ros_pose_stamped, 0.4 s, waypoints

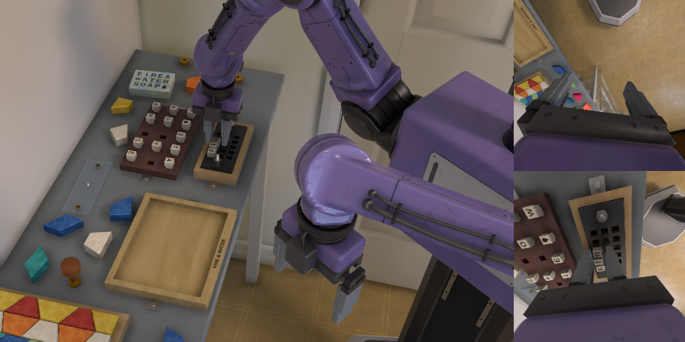R 164 -554 51, 1 0 -100, -57 82 0, 25. L 418 -66 280, 0 0 -100, 0 100 0, 94. Camera 821 213 973, -50 -49 -71, -73 68 5
right_pose: {position: {x: 0.1642, y: -0.5539, z: 0.0510}, orientation: {x: -0.298, y: 0.955, z: 0.000, w: 0.003}}
right_gripper: {position: 0.0249}
left_pose: {position: {x: 0.4176, y: -0.0657, z: 0.2797}, orientation: {x: -0.001, y: 1.000, z: -0.001, w: 0.001}}
left_gripper: {position: 0.0940}

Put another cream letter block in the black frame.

right_pose: {position: {x: 0.1845, y: -0.5833, z: 0.0735}, orientation: {x: -0.298, y: 0.955, z: 0.000, w: 0.001}}
right_gripper: {position: 0.0255}
left_pose: {position: {x: 0.4187, y: -0.0676, z: 0.2794}, orientation: {x: -0.002, y: 1.000, z: 0.000, w: 0.000}}
